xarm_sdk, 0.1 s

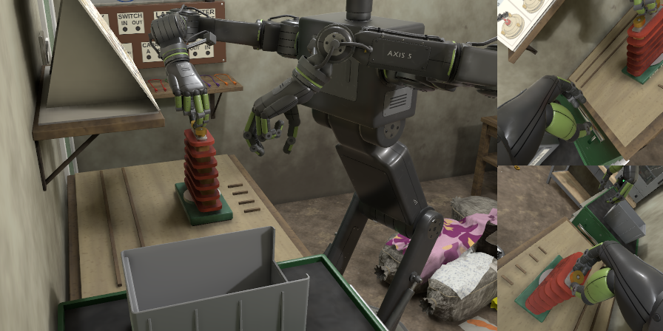R 457 -91 220, 0 -1 -100, 14 99 -1, 18, tips 15 32 123, 24 65 125, 7 65 124, -10 40 62, -21 40 56. L 476 216 253, -1 0 -100, -82 58 0, 35, tips 15 -22 125, 24 -72 125, 6 -72 125, -10 -40 66, -21 -39 60. Base. Camera 1093 956 630, -55 -73 -40, -80 61 -1
right.set_servo_cartesian([456.9, -91.5, 219.7, -179.7, -0.1, 172.1])
right.set_gripper_position(160)
right.move_thumb(15.0, 31.6, 123.5)
right.move_index(23.6, 64.8, 125.0)
right.move_middle(6.6, 64.5, 124.4)
right.move_ring(-9.7, 40.3, 62.0)
right.move_little(-21.2, 39.8, 56.0)
left.set_servo_cartesian([475.7, 216.5, 253.3, 179.8, -0.2, -125.1])
left.set_gripper_position(308)
left.move_thumb(14.9, -22.1, 124.8)
left.move_index(23.7, -71.9, 125.4)
left.move_middle(6.2, -71.8, 125.4)
left.move_ring(-9.8, -40.3, 66.0)
left.move_little(-21.0, -39.4, 59.6)
base.move(0.0, 0.0, 0.0)

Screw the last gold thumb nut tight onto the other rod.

right.set_servo_cartesian([456.0, -91.9, 218.8, -179.3, 0.5, 152.6])
right.set_gripper_position(31)
right.move_thumb(17.0, 49.5, 117.3)
right.move_index(21.7, 53.2, 121.3)
right.move_middle(6.1, 56.7, 121.7)
right.move_ring(-9.7, 40.3, 58.9)
right.move_little(-21.2, 40.8, 54.0)
left.set_servo_cartesian([475.5, 216.5, 253.4, 179.8, -0.2, -125.1])
left.set_gripper_position(307)
left.move_thumb(15.1, -22.1, 124.8)
left.move_index(23.7, -71.4, 125.1)
left.move_middle(6.0, -72.3, 125.0)
left.move_ring(-9.9, -40.8, 65.4)
left.move_little(-21.6, -39.5, 59.0)
